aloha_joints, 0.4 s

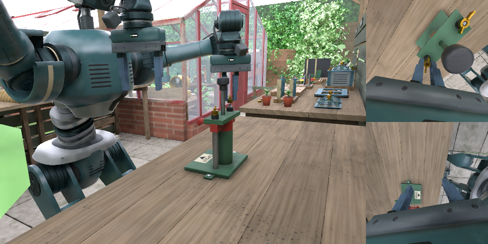R joints 129 39 -99 121 -56 89 152, 320 -116 1059, 0 0 -100, -96 -30 0, 70. L joints 102 40 -86 105 -79 99 4, 431 152 998, 1 1 -100, -88 -47 -1, 16. Torso joints 332. Base. Camera 711 -589 1118, -50 83 -24, 86 51 -4
[1.774, 0.700, -1.505, 1.841, -1.375, 1.724, 0.075, 0.14, 2.249, 0.675, -1.730, 2.115, -0.979, 1.546, 2.659, 0.63, 0.332, 0.000, 0.000, 0.000]

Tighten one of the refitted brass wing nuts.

[1.766, 0.706, -1.508, 1.849, -1.383, 1.718, 0.075, 0.00, 2.248, 0.675, -1.730, 2.114, -0.978, 1.546, 2.658, 0.63, 0.332, 0.000, 0.000, 0.000]
